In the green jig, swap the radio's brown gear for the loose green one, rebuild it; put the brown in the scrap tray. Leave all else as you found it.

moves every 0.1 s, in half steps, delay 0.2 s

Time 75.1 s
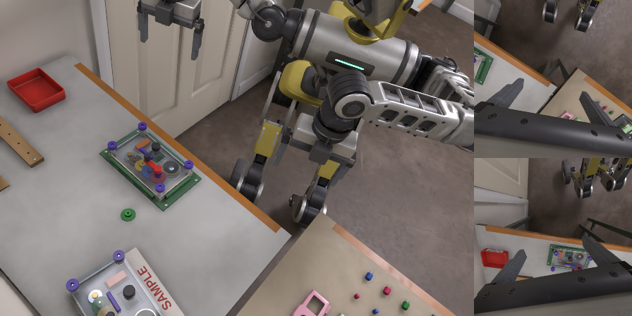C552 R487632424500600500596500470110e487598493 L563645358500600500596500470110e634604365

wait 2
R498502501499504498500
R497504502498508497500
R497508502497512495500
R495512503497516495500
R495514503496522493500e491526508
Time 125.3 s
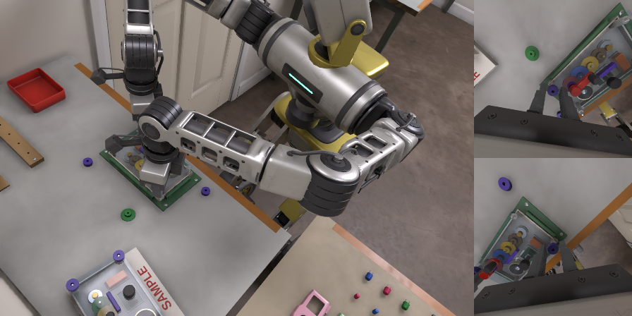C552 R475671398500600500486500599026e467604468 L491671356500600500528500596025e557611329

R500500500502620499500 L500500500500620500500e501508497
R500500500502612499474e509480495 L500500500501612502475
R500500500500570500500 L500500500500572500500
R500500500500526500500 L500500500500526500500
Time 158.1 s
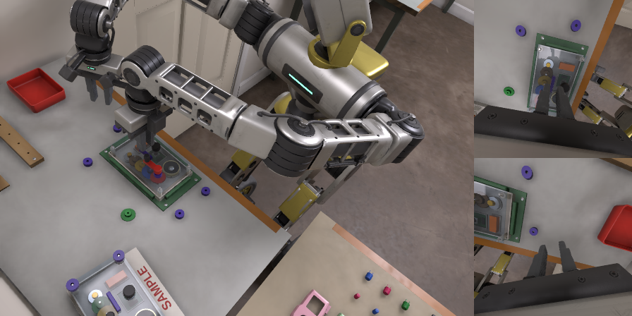C552 R449666411500600500401500517024e467612480 L480664378500600500564500577013e545612347

hold
hold
L500512500
L499522498
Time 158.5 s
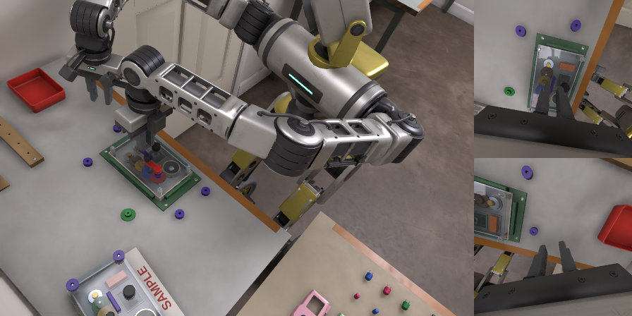C552 R449666411500600500401500517024e467612480 L480664378500600500564500577013e545612347

L499526498
L498524501
L498520501
L500516500
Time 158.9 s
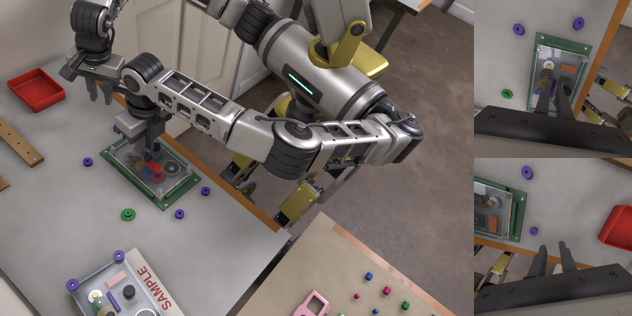C552 R449666411500600500401500517024e467612480 L480668378500600500564500577013e544614346

L500510500
hold
hold
L500500500500500500487
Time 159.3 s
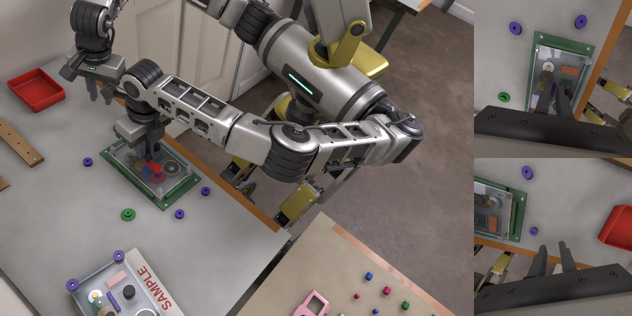C552 R449666411500600500401500517024e467612480 L480671378500600500564500577013e544616346

hold
hold
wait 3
L502498499
L502494499
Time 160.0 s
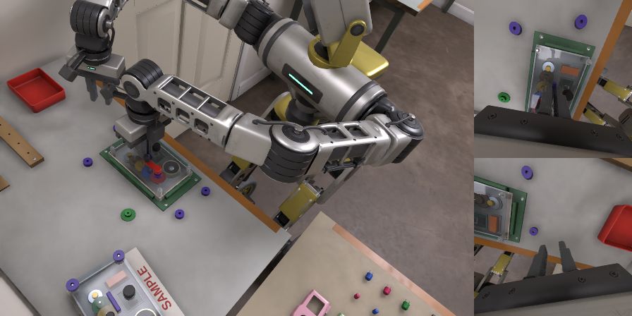C552 R449666411500600500401500517024e467612480 L479671378500600500564500577006e544616346

L502482499
L500472500
L500458500
R503500496500498500500 L503448498
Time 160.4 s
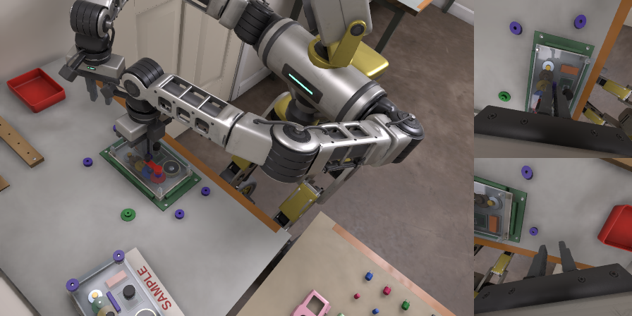C552 R449666411500600500401500517024e467612480 L480670378500600500564500577006e544615346

R510500490500492500500 L524446482e522464478
R520500478500484500500 L547456465
R533500461500472500500 L567474449
R543500446500462500500 L579490440
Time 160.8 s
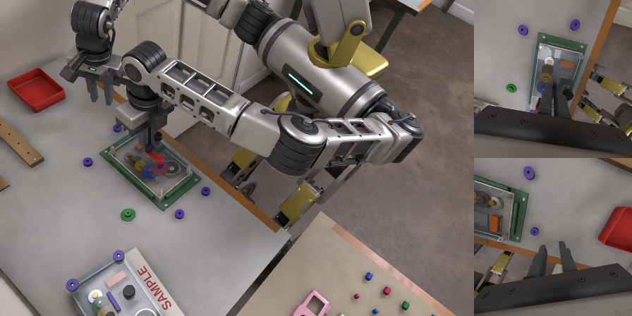C552 R450666410500600500401500515024e467612480 L482660377500600500564500577006e546610345

R553500436500454500500e496482443 L585500434
R560500427500448500500e497480433 L585502434
R562500426500446500500 L585500434
R562500426500444500500 L586500436
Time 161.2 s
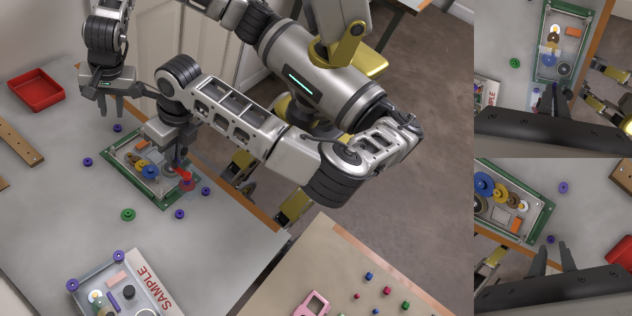C552 R459666399500600500401500488024e466610471 L498656364500600500564500577006e560606328

R561500425500446500500 L586500436
R562500426499448498500 L583500435
R555500435499452498500 L577500441
R545502445500458500500 L566500450e577504473
